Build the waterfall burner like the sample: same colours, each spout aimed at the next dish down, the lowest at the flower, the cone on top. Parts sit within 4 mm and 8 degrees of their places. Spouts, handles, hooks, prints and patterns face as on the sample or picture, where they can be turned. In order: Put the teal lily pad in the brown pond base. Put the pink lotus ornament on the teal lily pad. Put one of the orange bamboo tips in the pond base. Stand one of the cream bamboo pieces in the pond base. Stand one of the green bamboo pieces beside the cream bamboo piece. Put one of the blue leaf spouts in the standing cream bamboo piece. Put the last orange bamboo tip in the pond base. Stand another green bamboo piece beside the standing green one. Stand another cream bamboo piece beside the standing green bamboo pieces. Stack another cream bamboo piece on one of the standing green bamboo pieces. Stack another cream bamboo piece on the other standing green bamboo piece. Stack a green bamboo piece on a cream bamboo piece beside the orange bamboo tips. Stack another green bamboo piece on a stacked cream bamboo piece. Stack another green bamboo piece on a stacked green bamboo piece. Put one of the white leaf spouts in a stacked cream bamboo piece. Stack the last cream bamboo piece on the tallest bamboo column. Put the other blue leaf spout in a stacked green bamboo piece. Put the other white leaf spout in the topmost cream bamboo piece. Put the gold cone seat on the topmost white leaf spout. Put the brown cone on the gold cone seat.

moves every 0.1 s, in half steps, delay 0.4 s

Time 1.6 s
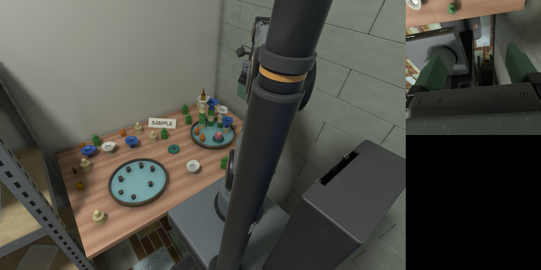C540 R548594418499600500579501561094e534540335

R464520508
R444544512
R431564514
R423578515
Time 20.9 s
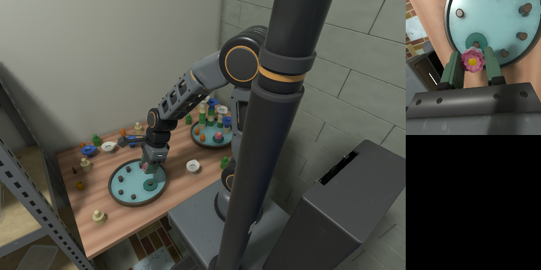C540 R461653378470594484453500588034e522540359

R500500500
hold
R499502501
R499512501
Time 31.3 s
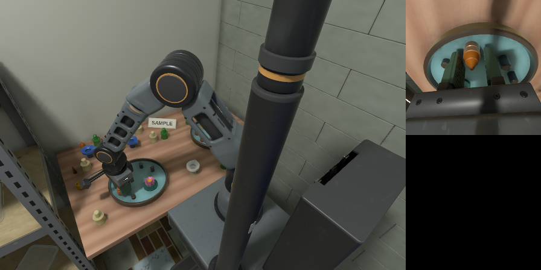C540 R438666371500600500427500568033e492552360

R422486552500548500500
R409504561499564499500
R405506563499572501500
R406506564499576501500
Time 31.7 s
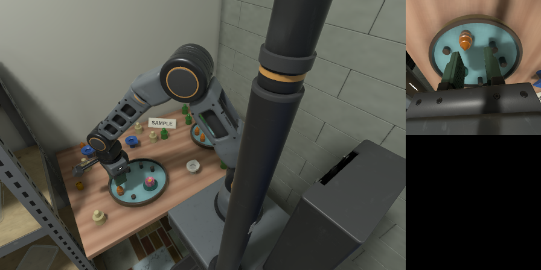C540 R432655375499600500435499576033e496550361

R408508562500574500500
R409508561501568501500
R417510555501554501500
R436510542500538503500
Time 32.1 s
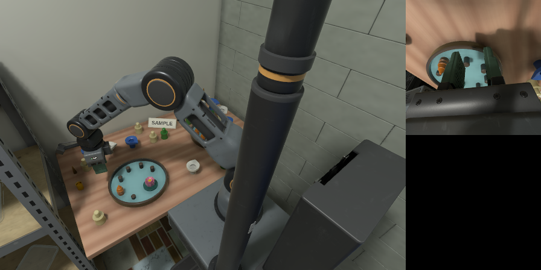C540 R413655387500600499478501598033e483562367

R459512528500520503500
R478506513501508501500
hold
R500500500500500500500
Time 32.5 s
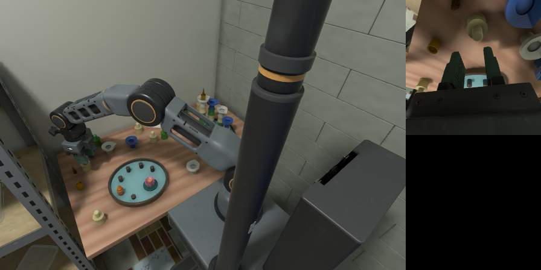C540 R396657398500600500518500598033e471580373

hold
R500500500
R501508499
R503516497
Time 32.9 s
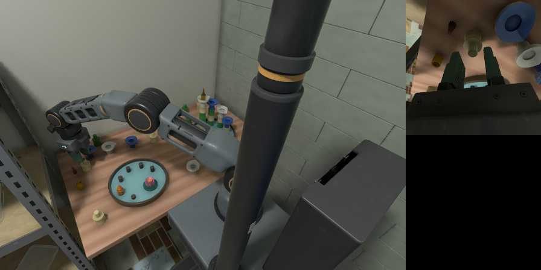C540 R393658400500600500522500598033e470584374

R501522499
R500524500
R500524500
R500522500500500500477
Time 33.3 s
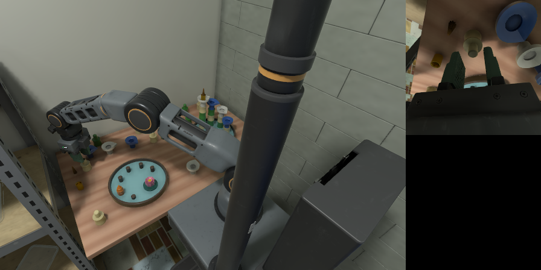C540 R393660400500600500522500598033e470584374

R500516500
R500510500
hold
R500500500
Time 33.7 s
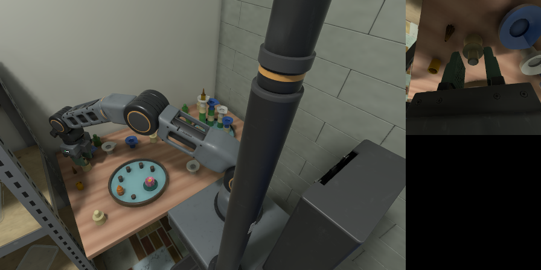C540 R393665400500600500522500598033e469586374

hold
hold
hold
hold
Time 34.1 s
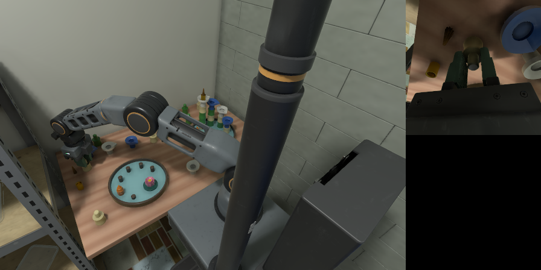C540 R393666400500600500522500598016e468586375

R503478500500500500490
R511458499
R540446498
R571452496
R592464493
R600478492
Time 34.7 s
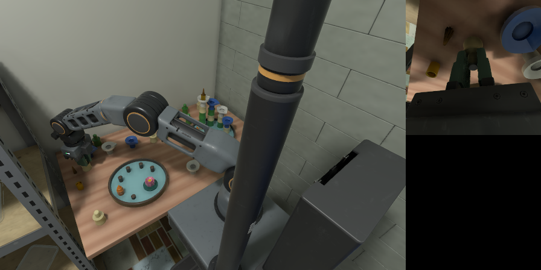C540 R393663400500600500522500598015e470584374

R606490492
R607494493
R607494493
R606494492
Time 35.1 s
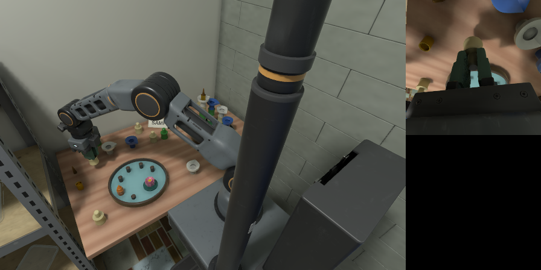C540 R408655399500600500522500598015e481565372

R607496490
R606496492
R599496494
R589498493
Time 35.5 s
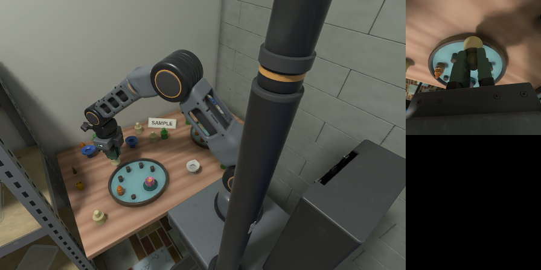C540 R430653397500600500522500598015e495552370

R568502496
R545504497
R521504500
hold
